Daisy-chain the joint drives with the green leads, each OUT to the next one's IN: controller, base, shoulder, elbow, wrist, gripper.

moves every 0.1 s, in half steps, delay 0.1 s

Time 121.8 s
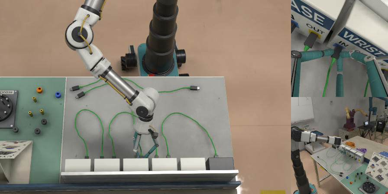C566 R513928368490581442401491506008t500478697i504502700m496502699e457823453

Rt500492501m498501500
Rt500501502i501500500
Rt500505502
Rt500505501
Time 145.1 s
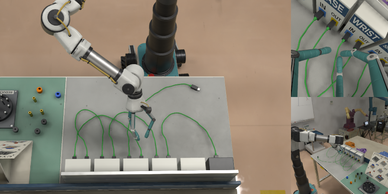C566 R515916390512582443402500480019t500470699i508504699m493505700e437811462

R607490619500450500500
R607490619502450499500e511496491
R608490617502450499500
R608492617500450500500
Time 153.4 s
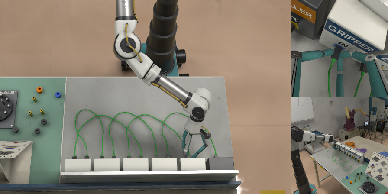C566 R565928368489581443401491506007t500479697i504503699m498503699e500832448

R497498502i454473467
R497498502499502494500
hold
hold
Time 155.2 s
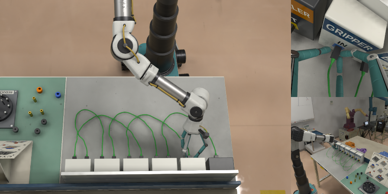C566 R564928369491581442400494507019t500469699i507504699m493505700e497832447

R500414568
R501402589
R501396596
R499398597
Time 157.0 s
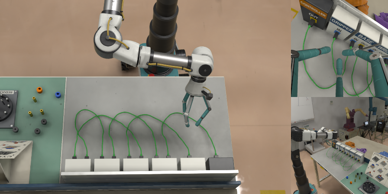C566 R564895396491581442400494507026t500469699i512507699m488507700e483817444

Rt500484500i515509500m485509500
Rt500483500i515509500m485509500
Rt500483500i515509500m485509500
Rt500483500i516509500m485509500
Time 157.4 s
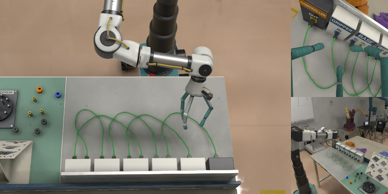C566 R564895396491581442400494507073t500448699i534520699m466519700e483817444

Rt500483500i516509500m485509500
Rt500484500i515508500m485509500
Rt500484500i515508500m485509500
Rt500486500i515508500m485509499
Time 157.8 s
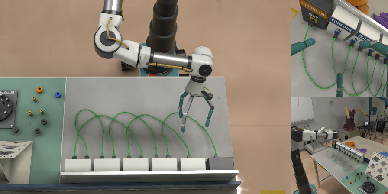C566 R564895396491581442400494507114t500429699i551530699m449530700e483817444

Rt500488501i515509500m485508500
Rt500490501i515509500m485508500
Rt500491500i514508500m486508500
Rt500493499i512507500m488507500
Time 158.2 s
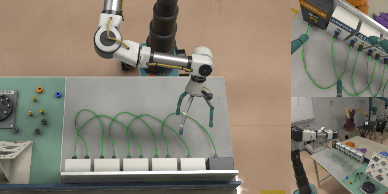C566 R564895396491581442400494507161t500409700i574543700m426542700e483817444

Ri507504500
hold
hold
hold
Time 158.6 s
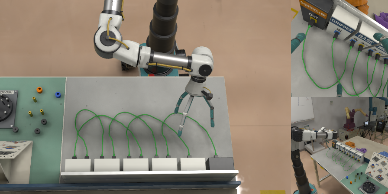C566 R564895396491581442400494507175t500404699i583548700m417548700e483817444

hold
hold
hold
hold
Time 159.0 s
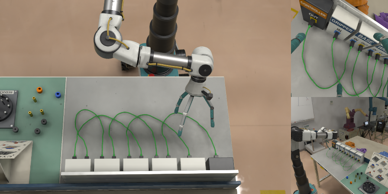C566 R564895396491581442400494507175t500404699i583548700m417548700e483817444

hold
hold
hold
hold
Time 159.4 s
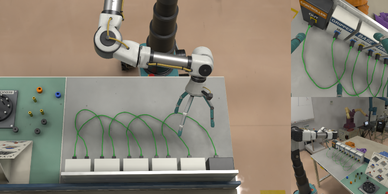C566 R564895396491581442400494507175t500404699i583548700m417548700e483817444

done
